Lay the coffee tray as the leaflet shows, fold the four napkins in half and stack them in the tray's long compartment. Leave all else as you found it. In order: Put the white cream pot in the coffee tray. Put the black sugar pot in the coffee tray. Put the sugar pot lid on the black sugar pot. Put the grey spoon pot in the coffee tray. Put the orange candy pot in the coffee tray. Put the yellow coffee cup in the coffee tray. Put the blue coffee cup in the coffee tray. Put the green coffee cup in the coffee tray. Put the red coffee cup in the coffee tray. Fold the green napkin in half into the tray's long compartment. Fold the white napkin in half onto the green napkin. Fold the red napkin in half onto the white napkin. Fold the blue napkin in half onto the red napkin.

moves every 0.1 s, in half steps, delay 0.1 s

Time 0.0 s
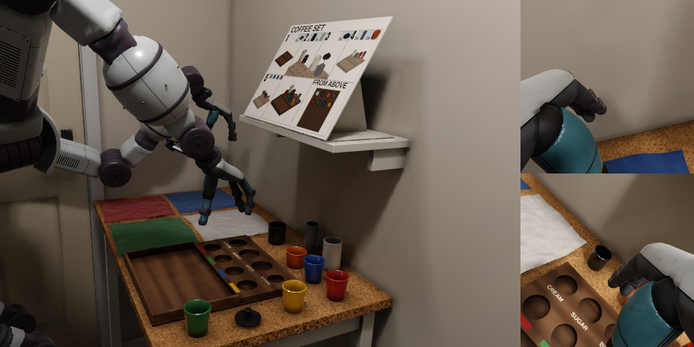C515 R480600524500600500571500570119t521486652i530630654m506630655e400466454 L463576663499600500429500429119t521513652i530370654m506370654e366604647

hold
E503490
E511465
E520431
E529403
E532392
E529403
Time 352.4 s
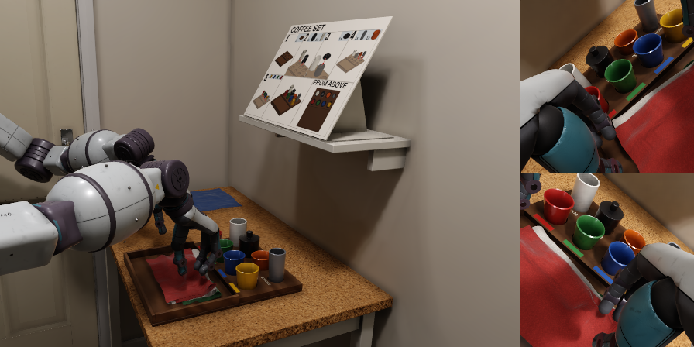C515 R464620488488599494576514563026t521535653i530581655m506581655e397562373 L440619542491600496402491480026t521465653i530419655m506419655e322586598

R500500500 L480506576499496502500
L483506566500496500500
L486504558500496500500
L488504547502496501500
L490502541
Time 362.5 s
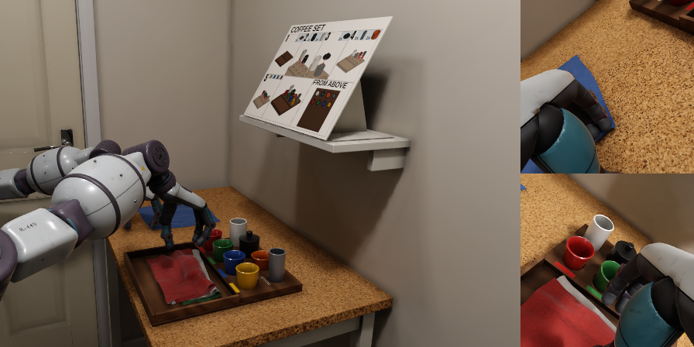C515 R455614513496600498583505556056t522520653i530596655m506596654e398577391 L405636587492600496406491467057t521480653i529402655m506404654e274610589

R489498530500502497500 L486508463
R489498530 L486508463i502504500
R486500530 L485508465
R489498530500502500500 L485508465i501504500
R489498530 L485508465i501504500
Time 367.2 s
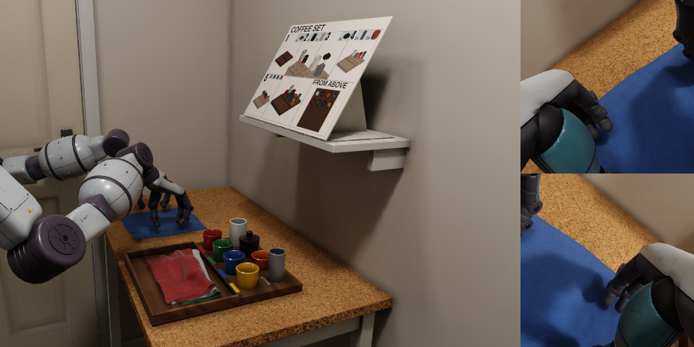C515 R430630585499600500582501557056t522520653i530596655m506596654e394599458 L407631625499600499409498459057t521480653i530404655m506403655e273602602

hold
R502506501 L500508500
R502514501 L500514500
R500520500500498500500 L498520499
R500520500 L500518500500498500500
R500516500 L500518500
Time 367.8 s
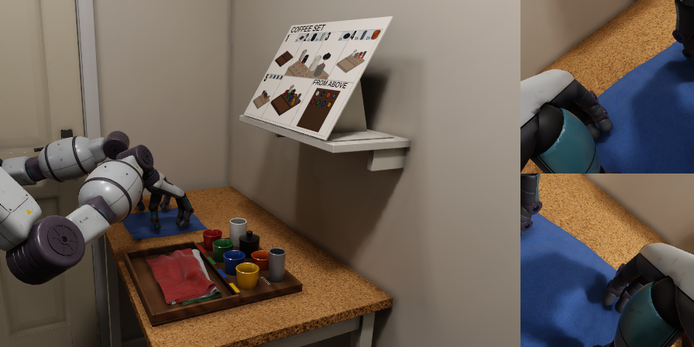C515 R430633585499600500582501557056t522520653i530596655m506596654e393599457 L407634624498600499409498459057t521480653i530404655m506403655e273603601

R500514500 L500514500
R500512500 L498514499
R500512500e503498497 L498512499
R500512500 L500512500
R500510500 L500510500
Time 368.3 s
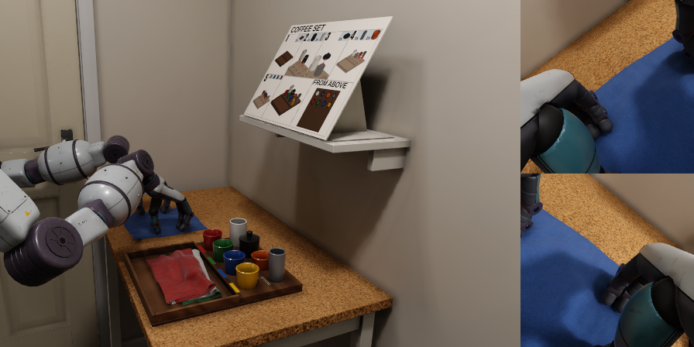C515 R430636585499600500582501557056t522520653i530596655m506596654e393599457 L407637624499600499409498458057t521480653i530404655m506403655e272603600

hold
Lm499500500
R500510500i500501500m500501501 Li500500499m499500499
L500508503500500503500
L500508503
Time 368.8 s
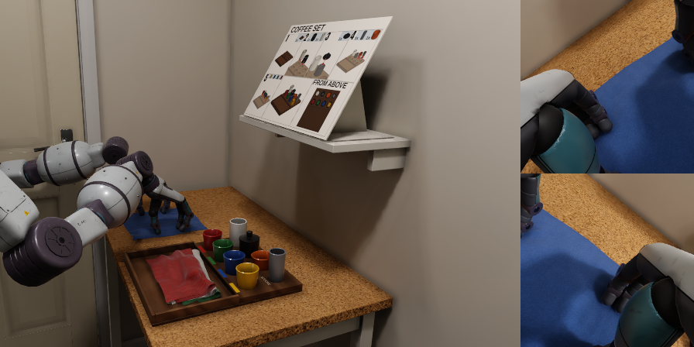C515 R430636585500600501582500557056t522520653i530596654m506596654e392600456 L407637624499600499409499458057t521480653i529403654m505403654e272604600

Li501501500
hold
L499508502500500500500
Rt500504501i500497501m500497501 Lt500496500i500503501m500503501
Rt500505500i500496500m500496500 Lt500495500i500504501m500504501
Ri500495500 L502510501
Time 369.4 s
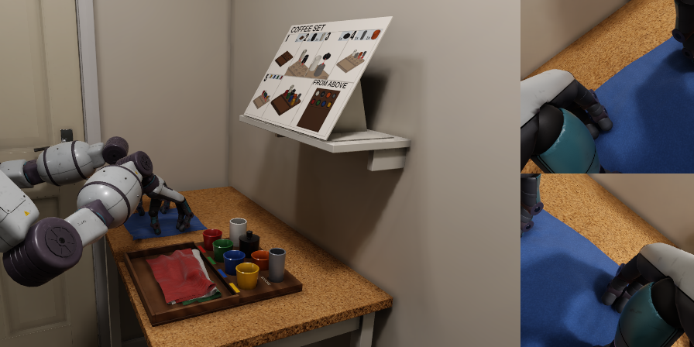C515 R430636585500600501582499557054t522521653i530595655m506595654e392600456 L407637624500600499409499458055t522479653i530403655m505404654e272604600

Rt500505500i500494500m500495500 Lt500495500i500506500m500505500
Li500506500m500506500
Rt500504500m500495500 Lt500495500i500507500m500501500
Rt500504500i500493499m500495500 Lt500494500i500507500
Ri500497499m500495500 Lt500494499i500508499
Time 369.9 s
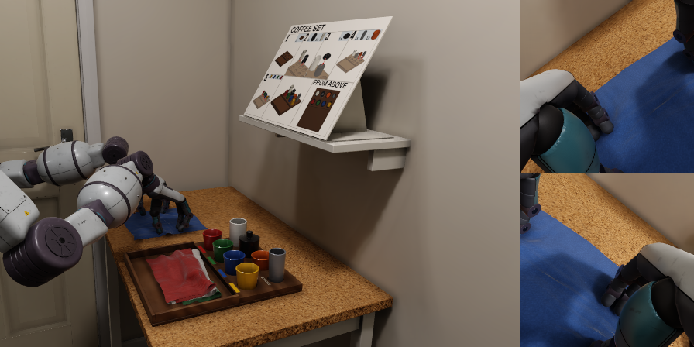C515 R431636585500600501582499557045t522526653i530594655m506590654e392600456 L407637624500600500409500458050t522477654i530408655m505406655e272604600

Rt500504500m500495500 Lt500494499
Rt500504500m500499500 Lt500494499i500509499
Rt499505500 Li500508499
Rt499506500i500501500
Rm500499500 Lt500497500i500508499
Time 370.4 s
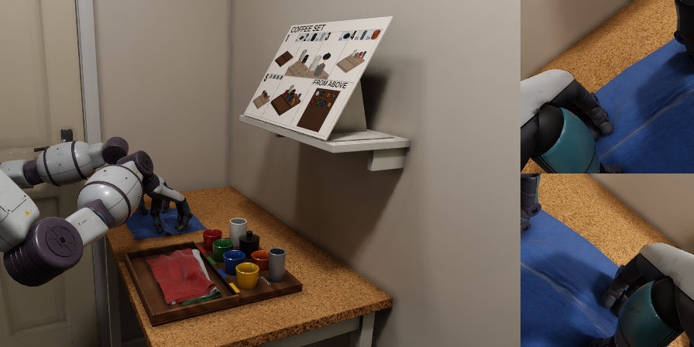C515 R430636585500600500582500557041t522529654i530591654m506589654e393599457 L407637624501600500409500458042t522471653i530409655m505407655e272604599

Rt500507499
Rt500508499m500499500 Lt500497500
Lt500496500i500508499
hold
Lt500496500
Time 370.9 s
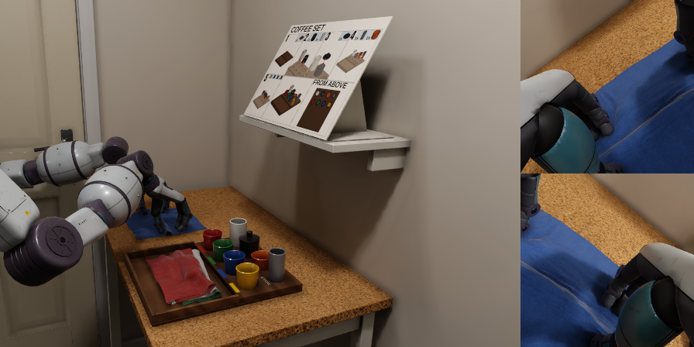C515 R430636585499600500582500557036t522534654i530592654m506589654e393599457 L407637624500600499409500458039t522469653i530413655m505406655e272604599

Rt500505499 Lt500495500i500507500
Rm501500500
Lt500495500i500508500
Rt500503500 Lt500496500i500502499
Lt500496500
